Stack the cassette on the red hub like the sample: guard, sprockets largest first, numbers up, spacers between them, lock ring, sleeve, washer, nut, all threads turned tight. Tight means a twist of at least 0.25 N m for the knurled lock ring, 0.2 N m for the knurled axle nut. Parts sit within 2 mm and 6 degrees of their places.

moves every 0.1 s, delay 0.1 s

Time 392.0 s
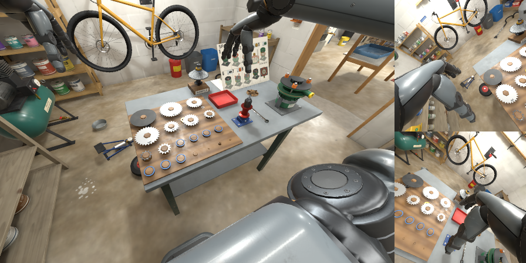C548 R531546367500600500458500591096t517487622i529606624m506607625r482607621e606518284 L417535343500600500541500409096t517513622i529394623m506393625r482393621e384529251 E475548

hold
B500500498
B500500492
B500500483
B500500474
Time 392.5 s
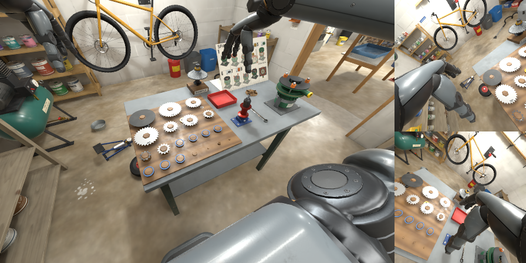C548 R531546367500600500458500591096t517487622i529606624m506607625r482607621e606518284 L417535343501600500541500409096t517513622i529394623m506393625r482393621e385529251 E475548

R502500500 B500500467
L502500501 B500500460
B500500453
R501500500 L501499500 B500500447
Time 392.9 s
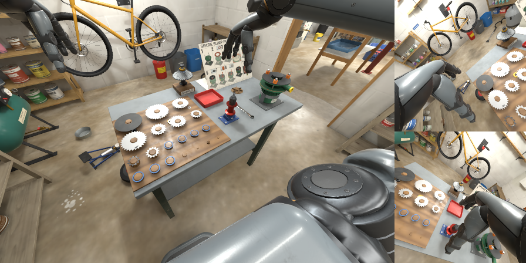C548 R531546367500600500458500591096t517487622i529606624m506607625r482607621e606518284 L417535343500600500541499409096t517513622i529394623m506393625r482393621e385529251 E475548

B500500442
B500500437
R501500499 L501500500 B500500431
B500500426
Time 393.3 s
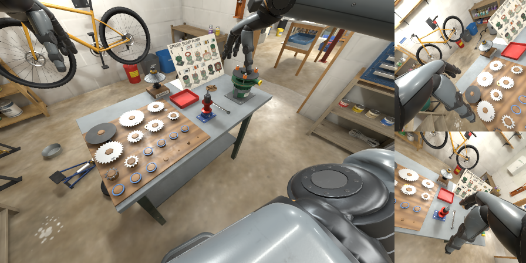C548 R531546367500600500458500591096t517487622i529606623m506607625r482607621e606518284 L418535343500600500541499409096t517513622i529394623m506393625r482393621e385528251 E475548

B500500422
B500500420
B500500419
B500500417
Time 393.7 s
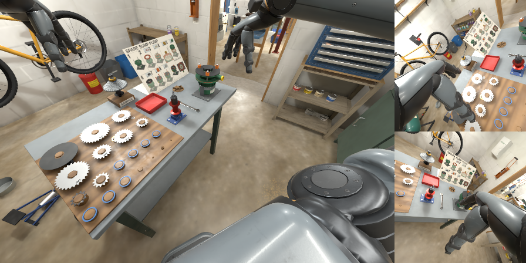C548 R531547367500600500458500591096t517487622i529606623m506607625r482607621e606518283 L418535343500600500541499409096t517513622i529394623m506393625r482393621e385528251 E475548

R501499499 B500500416
B500500416
B500500418
B500500420
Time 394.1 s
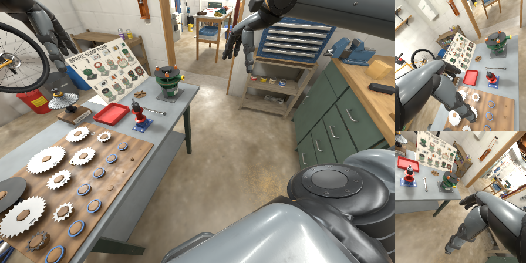C548 R531546367500600500458500591096t517487622i529606623m506607625r482607621e606518283 L418535343500600499541499409096t517513622i529394623m506393625r482393621e384528251 E475548

B500500423
B500500427
R499500500 B500500432
B500500437
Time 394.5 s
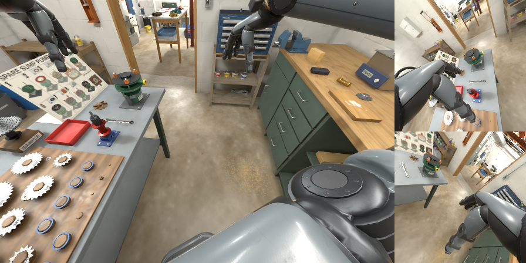C548 R531546367500600500458500591096t517487622i529606623m506607625r482607621e606518283 L418535343500600499541499409096t517513622i529394623m506393625r482393621e384528251 E475548

B500500441
B500500447
R499499499 L499500499 B500500454
B500500462
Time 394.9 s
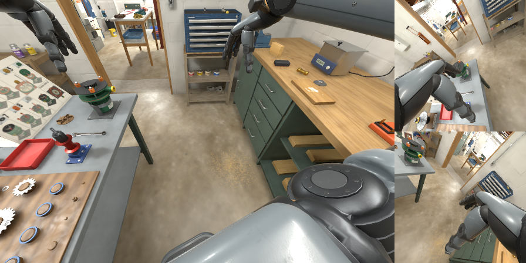C548 R531546367500600500458500591096t517487622i529606623m506607625r482607621e606518284 L418535343500600499541499409096t517513622i529394623m506393625r482393621e384528251 E475548

B500500469
B500500476
R499500500 L499500499 B500500484
R498500500 L498500499 B500500492
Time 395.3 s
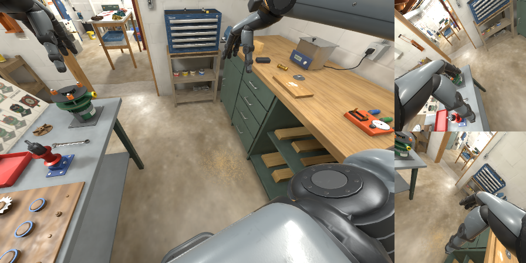C548 R531546367500600500458500591096t517487622i529606623m506607625r482607621e606518284 L418535343500600500541499409096t517513622i529394623m506393625r482393621e384529251 E475548

B504500498
B514500497
B528500494
B540500491
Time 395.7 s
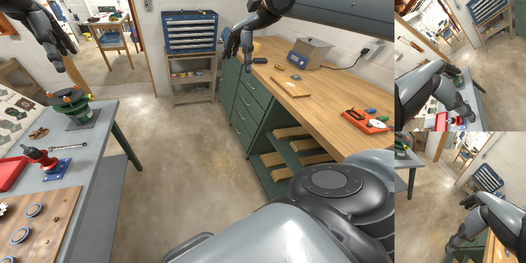C548 R530546367500600501458499591096t517487622i529606623m506607625r482607621e605519286 L417534343500600500541500409096t517513622i529394623m506393625r482393621e384529253 E475548

B550499489
B557499486
L500500501 B560499486
B559499488
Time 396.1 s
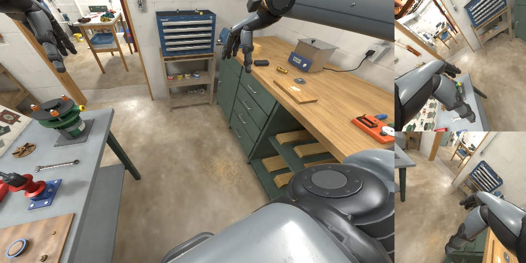C548 R531546367500600500458500591096t517487622i529606623m506607625r482607621e606518284 L417535343500600499541499409096t517513622i529394623m506393625r482393621e384529251 E475548

B555499488
B548500489
B538500492
B526500494
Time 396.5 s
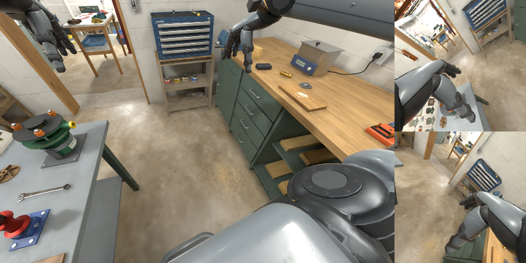C548 R531547367500600500458500591096t517487622i529606623m506607625r482607621e606518283 L417535343500600499541499409096t517513622i529394623m506393625r482393621e385528250 E475548

B512500497
B503500503
B500500509
B501500518
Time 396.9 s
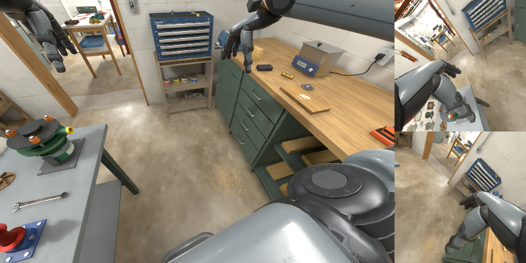C548 R530546367500600501458499591096t517487622i529606623m506607625r482607621e605519285 L417534343500600500541500409096t517513622i529394623m506393625r482393621e384529251 E475548

B502500526
R497502503 B503500534
B504500540
R499499499 L499499498 B505500546
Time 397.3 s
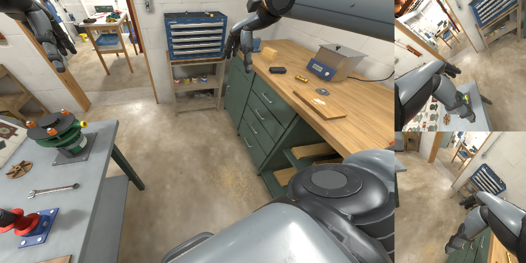C548 R530547367500600500458500591096t517487622i529606623m506607625r482607621e606519284 L417535343500600499541499409096t517513622i529394623m506393625r482393621e384528250 E475548

L499499497 B505500552
B505500559
B506500564
R498500500 B507500568
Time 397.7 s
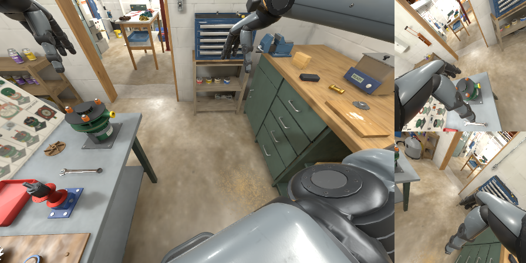C548 R530546367500600500458500591096t517487622i529606623m506607625r482607621e606519285 L417535343500600500541500409096t517513622i529394623m506393625r482393621e384529251 E475548

B507500573
B507501577
B508501580
B508501582
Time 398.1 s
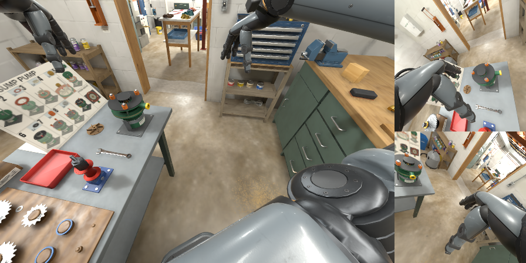C548 R530546367500600500458500591096t517487622i529606623m506607625r482607621e606519285 L417535343500600500541499409096t517513622i529394623m506393625r482393621e384529251 E475548

L499500499 B508501584
B508501584
B508501584
B508501582
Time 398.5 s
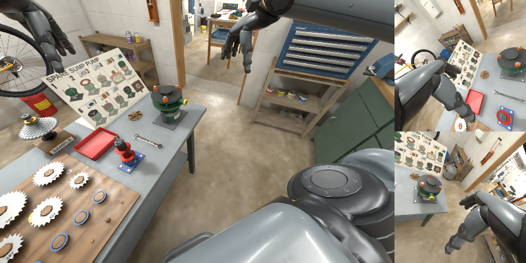C548 R530546367500600500458500591096t517487622i529606623m506607625r482607621e606519285 L417535342500600500541499409096t517513622i529394623m506393625r482393621e384529250 E475548

B508501581
B508501579
B507501576
B507501572
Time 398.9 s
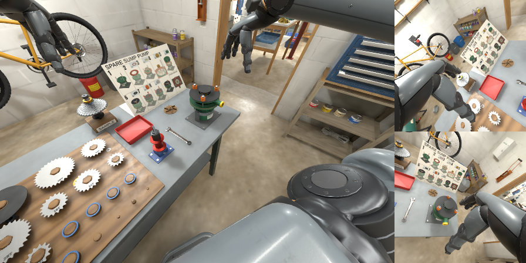C548 R530547367500600500458500591096t517487622i529606623m506607625r482607621e606519285 L417535342500600500541499409096t517513622i529394623m506393625r482393621e384529250 E475548

B507501567
B506500562
B505500557
L501499500 B505500551
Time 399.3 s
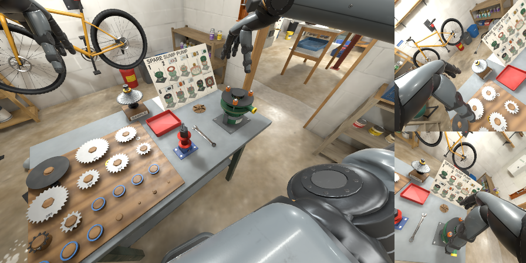C548 R530546367500600500458500591096t517487622i529606623m506607625r482607621e606519285 L417535342500600500541499409096t517513622i529394623m506393625r482393621e384529250 E475548

R501499499 B505500545
L501500500 B504500538
R501500500 B503500531
L501500500 B502500524
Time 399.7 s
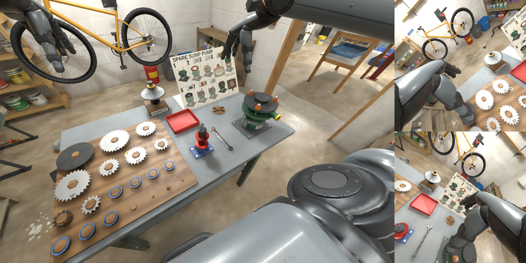C548 R530546367500600500458500591096t517487622i529606623m506607625r482607621e606519285 L417535342501600500541499409096t517513622i529394623m506393625r482393621e384529250 E475548

R502500499 L502499500 B501500516
R502500499 B500500508
hold
L501500500
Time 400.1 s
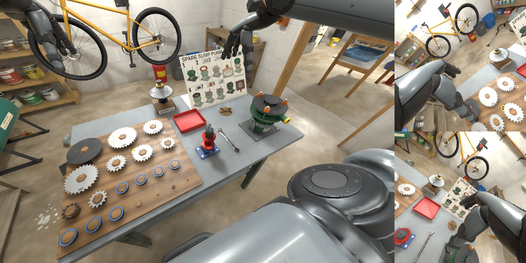C548 R530546367500600500458500591096t517487622i529606623m506607625r482607621e606518284 L417535343500600500541499409096t517513622i529394623m506393625r482393621e384529251 E475548

hold
hold
hold
hold
hold
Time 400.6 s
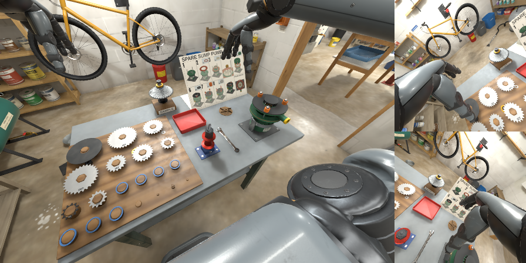C548 R530546367500600500458500591096t517487622i529606623m506607625r482607621e606518284 L417535343500600500541499409096t517513622i529394623m506393625r482393621e384529251 E475548

E509501
E532503
E561506
E583509
E585509
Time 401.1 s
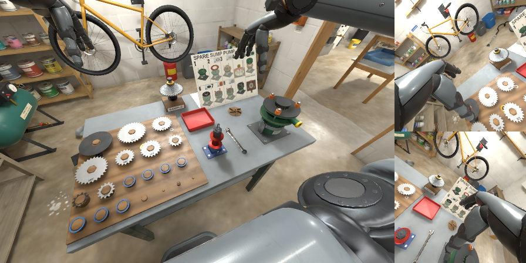C549 R552546361500600500473500596096t517487622i529606623m506607625r482607621e613518267 L436535354500600500526499403096t517513622i529394623m506393625r482393621e389528269 E484549

E564507
hold
hold
hold
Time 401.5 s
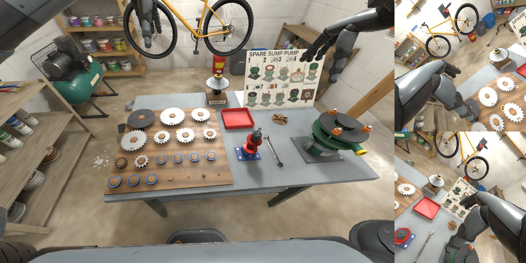C550 R584546343500600500499500600096t517487622i529606623m506607625r482607621e619518236 L471534367500600499500499400096t517513622i529394623m506393625r482393621e403528297 E499550

hold
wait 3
Lm500502500
Lm500519499r501511502
Lm500544486r504542495
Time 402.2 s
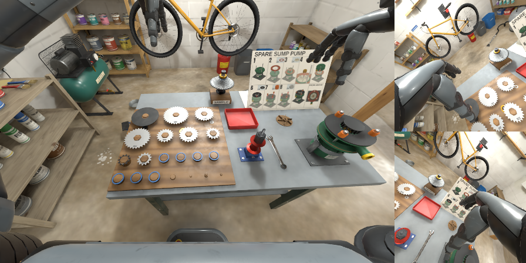C551 R585546342500600500500500600096t517487622i529606623m506607625r482607621e619518235 L472534367500600499499499400096t517513622i529394623m506398625r482395622e403528297 E500550

Li500501500m500555464r505563468
Lm500542457r504552450
Lr501525456
Lm500505486
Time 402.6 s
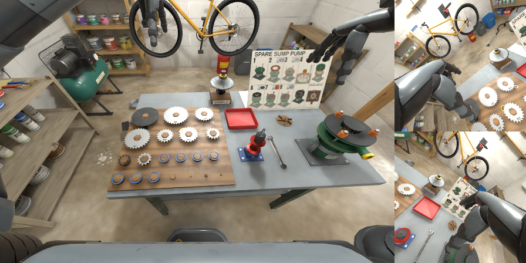C551 R585546342500600500500500600096t517487622i529606623m506607625r482607621e619518235 L472534367500600500499500400071t517513622i529395624m506455583r487460577e403528297 E500550

Lm500502493r500501493
Lm500500495r500500495
Rm500498500 Lr500499496
Rm500481499r501490501
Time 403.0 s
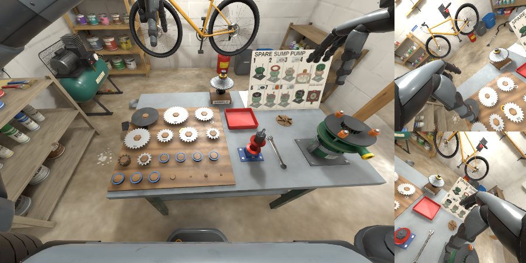C551 R585546342500600500500500600096t517487622i529606623m506607625r482607621e619518235 L472534367500600500499500400071t517513622i529395624m506456575r487460568e403528297 E500550

Rm500456486r504458495
Ri500499500m500444464r505437468
Rm500458457r504448448
Rm500481468r501476454
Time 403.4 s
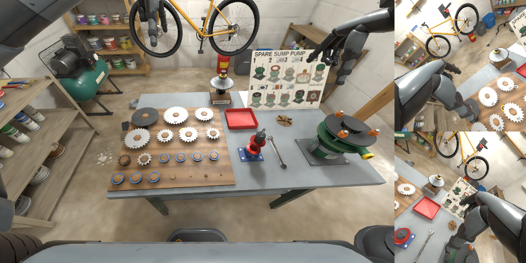C551 R585546342500600500500500600073t517487622i529605624m506549593r487544592e619518235 L472534367500600499499499400071t517513622i529395624m506456575r487460567e403528297 E500550

Rr500496476
Rm500498494r500500492
Ri500499501m500500496 Li500501501
R493500502t500506502i499490502 L495500501t500494502i499510502
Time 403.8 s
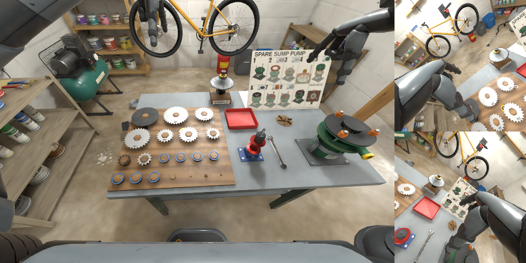C551 R585546342500600500500500600070t517487622i529605624m506543577r487540567e619518235 L472534367500600499499499400071t517513622i529395624m506456575r487460567e403528297 E500550

R481500506500500501500t500511502 L487500504500500498500t500489502
R469501511500499502500i499493500 L479500507500501497500
R460501514499499502500t500505500i500497499 L473500510500501497500t500495500
R454501516499499502500t500502500i500498500m500500499 L467501511499501496500t500499500i500502500
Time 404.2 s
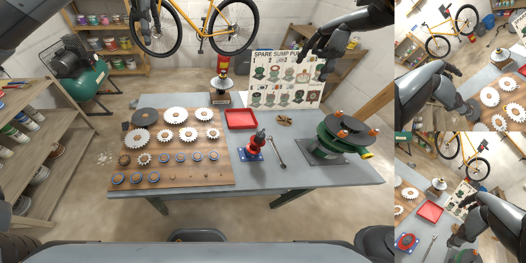C550 R573546346498600500499500600055t517498624i528595625m506544575r487540567e623530252 L464534370503600500498500400055t517502624i528405626m506456575r487460567e399529295 E500550

R452502516499499502500t500510501i499489501m500500497r500500497 L465501512499502495500t500490502i499511501m500500498r500500498
R452505515500499502500t500501500i500501500m500499500r500500499e486516547 L464501511500502495500t500497500i500501500m500500499r500500499
R452509514500499503500i500503500m500500501 L463503510500501495500t500491501i500506501m500500498r500500498
R454514514500499503500t500495499r500500502 L465507510500501495500t500505499i501494499m500500501r500500501
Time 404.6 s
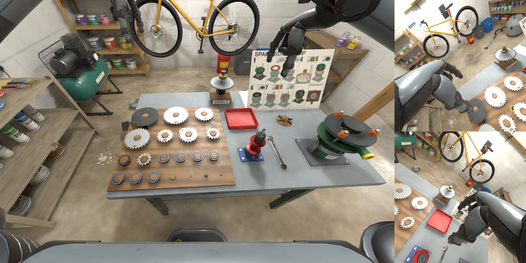C551 R552548353494600499498501600050t517501624i528592625m506544575r487540566e617540274 L448535375511599498496499400047t517497625i527410626m506456574r487460566e393532289 E500550

R457519514500499502500r500500501 L468514511499501496500t500501500i500502500
R459523514500499502500 L471521510499501497500t500506499i501495499
R460526513500499503500 L475526508500501497500e488507487
R461528512 L480530506
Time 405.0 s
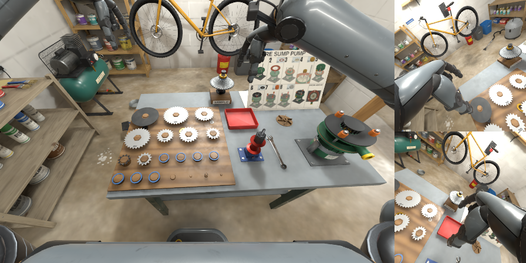C551 R533557359490600498497501600055t517498624i528595625m506544575r487540567e609546288 L436543379517599497494498400052t517500624i528407626m506456575r487460567e387536284 E500550

R462528511501500502500 L485533504500500499500
R462529512501499503500 L489535504500500499500
R462530513500499503500 L490535504500500499500
R462529513500499502500 L490535503500501499500
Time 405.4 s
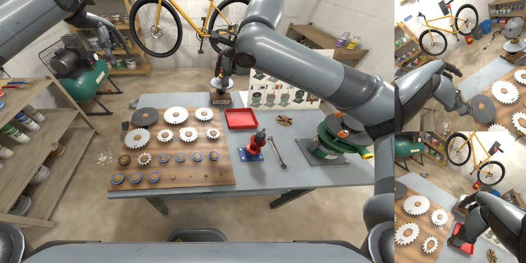C551 R517570365487599498496501600055t517498623i528595625m506544575r487540567e599553297 L430558381518598497494498400054t517502624i528406625m506456575r487460567e384541280 E500550

R461529512500499502500e474512517 L490536503500501498500
R462528511500499502500e474511515 L490536503
R462528512501500503500e474512513 L490536503500500499500
R462529512501500503500 L490535503500500499500
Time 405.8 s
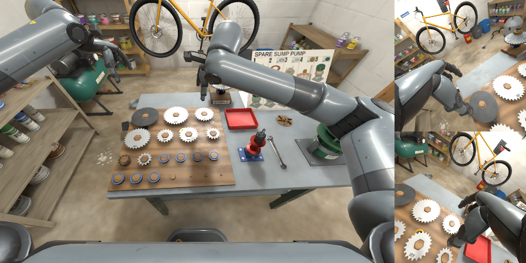C551 R499582370484599497495502600055t517498623i528595625m506544575r487540567e587559305 L426574383520598497493498400054t517502624i528406625m506456575r487460567e381546277 E500550

R463529513500499502500 L490535503500500499500
R462529513500499502500 L490536503500500499500
R462528512501500503500 L490536503500500499500
R462528512501500503500 L490536503500501498500
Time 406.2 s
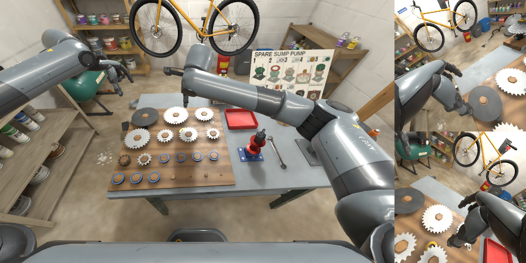C551 R482595376481598497494502600055t517498623i528595625m506544575r487540567e572564309 L421590384522598496493498400054t517502624i528406625m506456575r487460567e380551275 E500550

R463528513501499503500 L491535503
R463528513e465507503 L491535504500500499500
R463528513500500502500e462505502 L490536503500500499500
R463528513500500503500e460507499 L490535503500500499500e501510501
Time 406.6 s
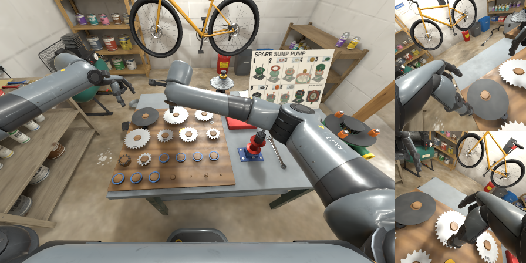C551 R465608381478598496492502600055t517498623i528595625m506544575r487540567e556568311 L417606385524597496491498400054t517502624i528406625m506456575r487460567e381557275 E500550

R464527513501499503500e459507496 L491532503500500499500
R468523511501499503500e461504495 L493526502
R475519509 L495522501500500499500
R485512506 L496514501
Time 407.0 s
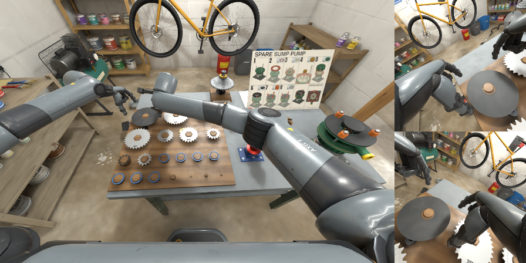C551 R451619386475597495491502600055t517498623i528595625m506544575r487540567e538569308 L414618387526597496491498400054t517502624i528406625m506456575r487460567e382561276 E500550

R494504503
hold
hold
hold
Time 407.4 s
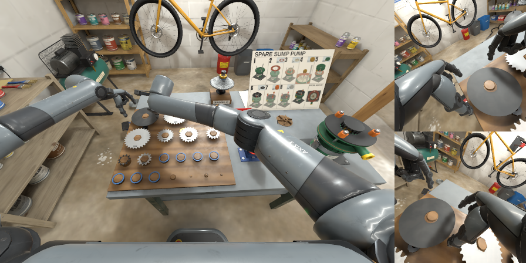C551 R449620387475597496491502600055t517498623i528595625m506544575r487540567e536570308 L413620387526597496491498400054t517502624i528406625m506456575r487460567e382562277 E500550

hold
R499508500 L501509499
R498516499500501501500 L503518499501499500500
R498517499 L504521499
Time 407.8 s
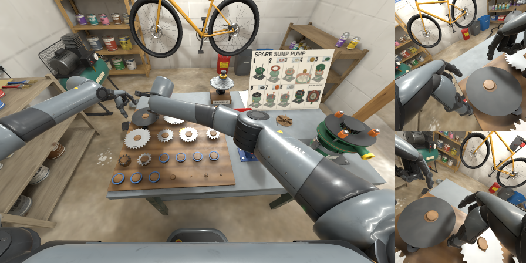C551 R449623387474597496492502600055t517498623i528595625m506544575r487540567e535571307 L414623387526597496492498400054t517502624i528406625m506456575r487460567e382564276 E500550

R499514500501501500500 L503518499
R500512500 L501514499
R499510499500500500500 L501512499
R498506499 L502507499
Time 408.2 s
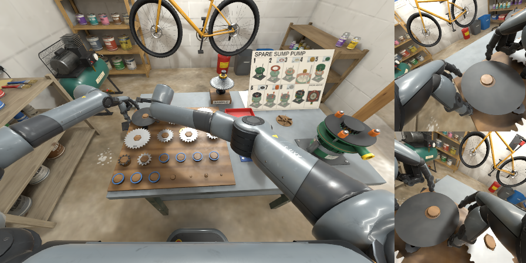C551 R448629387474597497493501600055t517498623i528595625m506544575r487540567e533574306 L415630386526597497492499400054t517502624i528406625m506456575r487460567e383567277 E500550

R496502499 L504503499
R496500499 L505500499
R496499499 L505500499
R496499499 L504500499
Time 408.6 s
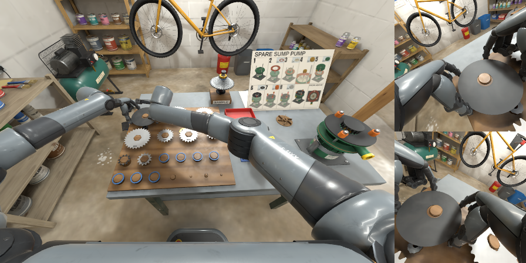C551 R447629386474597497492501600055t516498623i528595625m506544575r487540567e531574305 L416631386526597497492499400054t516502624i528406625m506456575r487460567e383567277 E500550

R496499499 L504499499
R497498499 L504497500t502498500i500502500m500500499r500500499
R497496499t504502501 L504495500m500500498r500500498
R498492500 L503493500m500500497r500500497
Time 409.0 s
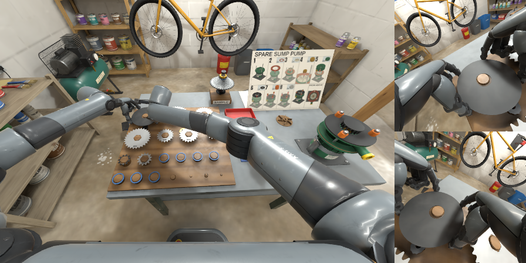C551 R446629386474597497492501600057t514496623i528595625m506544575r487540567e530573305 L417630386526597497492499400054t515501623i528406625m506456574r487460566e383567276 E500550

R498490499t504504501 L502490500i500501500
R499488499t503506501i500498500m500500498r500500499 L502487499
R499487499m500500497r500500498 L503487499t502500500
R498490500r500500497 L503491500i500500501r500500501
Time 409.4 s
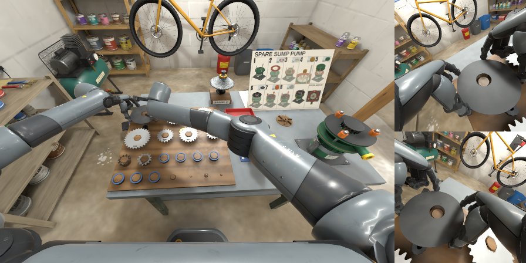C551 R446624386474597497492501600056t514497623i528595625m506544574r487540566e532572306 L417626386526597497492499400054t515501623i528406625m506456572r487460564e382565276 E500550

Rt503504501m500499498 Lm500500501
Li500501500
Rm500500499 Lt502499501i500502500
R499498499 L503498499t502498501i500503500
R500489498 L504490499i500502500m500500499r500500499
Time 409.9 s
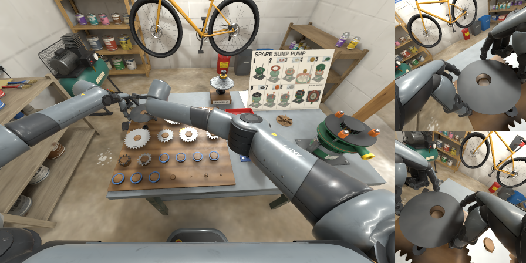C551 R446623386474597497492501600056t513496623i528595625m506544571r487540564e532571306 L417625386526597497493499400055t515502623i528405625m506456573r487460565e382564276 E500550

R502481497 L506482498
R510478495e521493508 L514478494500499500500
R519479491501499500500e533495510 L524478490501499500500
R529482488 L533481487501499500500
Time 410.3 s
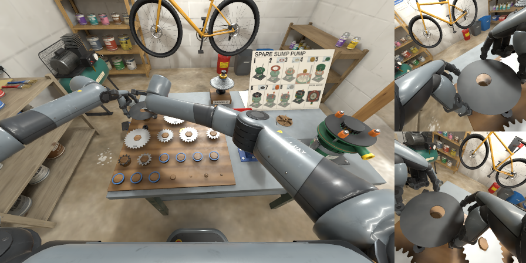C551 R449616385475597497492501600056t513497623i528595625m506544571r487540564e542569309 L421617384525597497494499400054t515501624i528406625m506456572r487460564e381561274 E500550

R535485485500499501500t504504501 L540484484501499500500e497493496
R537486484500498501500r500501499 L542486482501498500500t502499500
R537486483501498500500 L542486482501498500500
R537486483501498500500 L543486482501499499500
